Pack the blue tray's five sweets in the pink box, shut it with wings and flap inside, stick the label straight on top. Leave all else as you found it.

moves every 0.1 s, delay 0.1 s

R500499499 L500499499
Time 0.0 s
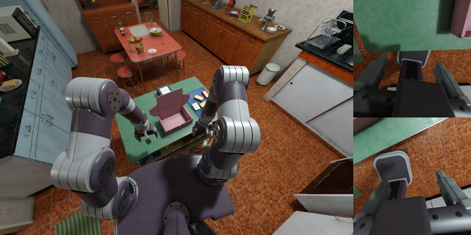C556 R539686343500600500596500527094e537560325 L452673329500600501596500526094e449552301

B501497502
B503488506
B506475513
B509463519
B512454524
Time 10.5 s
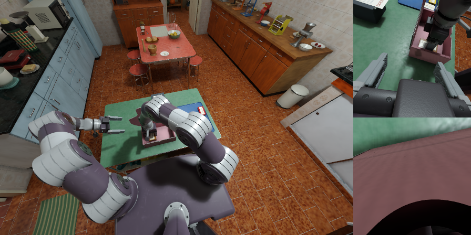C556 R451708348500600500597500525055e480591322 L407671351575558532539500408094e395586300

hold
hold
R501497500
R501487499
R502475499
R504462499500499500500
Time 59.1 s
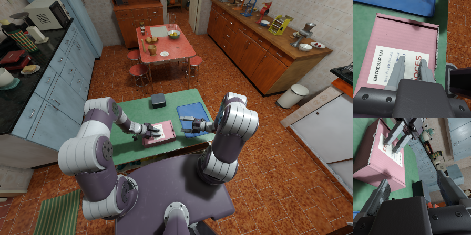C556 R503675353403516520491406533094e556597333 L466691346566573518526501403028e431584315

hold
hold
R498499499
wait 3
L499494498
L498486498
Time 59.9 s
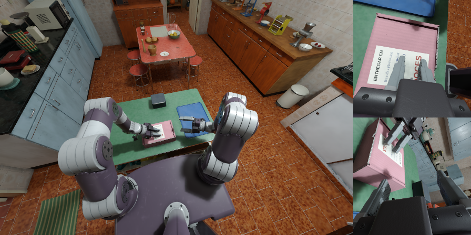C556 R503675353403516520491406533094e556597333 L466691346566573518526501403028e431584315

L492476497e497481488
L483471494500500500540
L468471489499500500540
L455474486499501500540
L449476485500501500526
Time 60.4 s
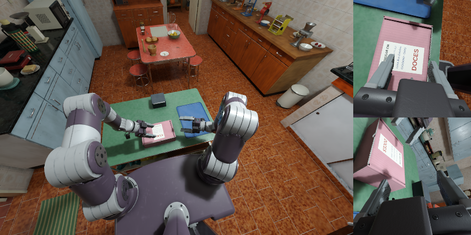C556 R503674353403516520491406533094e556596333 L455678343566573518526500403081e426573309

L450477485
L460482487
L474489491
L487494496
L496498498
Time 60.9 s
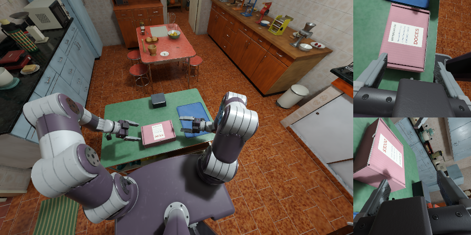C556 R503674353403516520491406533094e556596333 L435669337566573518526501403094e413565300

hold
hold
hold
hold
L500499499
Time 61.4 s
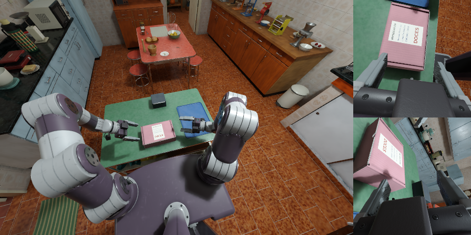C556 R503674353403516520491406533094e556596333 L435669336566573517525500403094e413565300

hold
hold
hold
hold
hold
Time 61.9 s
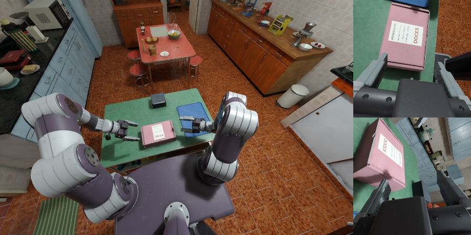C556 R503674353403516520491406533094e556596333 L435669337566573517525500403094e413565300

done
